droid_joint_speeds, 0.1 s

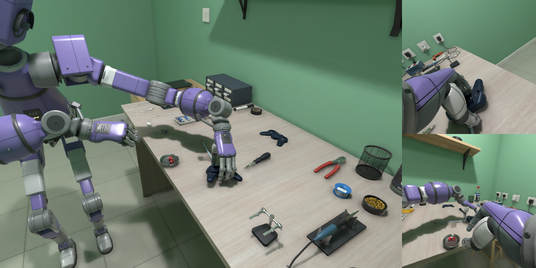R joints 104 5 -84 101 -134 37 -118, 399 288 141, -23 57 -79, 62 71 33, 9, tips 14 30 124, 15 64 125, 6 44 74, -10 40 66. L joints 63 61 -10 58 89 -66 -37, 545 530 26, 2 -19 -98, -98 18 -5, 64, tips 15 -7 124, 21 -86 125, 4 -86 125, -12 -87 121. Torso joints 311. Camera 1074 158 550, -75 43 -50, 49 87 1

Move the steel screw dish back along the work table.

[0.00, 0.00, 0.00, 0.00, 0.00, 0.00, 0.00, 0.91, 0.000, 0.000, 0.000, 0.000, 0.000, 0.000, 0.000, 0.000, 0.000, 0.000, 0.000, 0.000, 0.03, 0.06, 0.01, 0.09, 0.00, -0.07, 0.10, 0.34, 0.000, 0.000, 0.000, 0.000, 0.000, 0.000, 0.000, 0.000, 0.000, 0.000, 0.000, 0.000, 0.000]
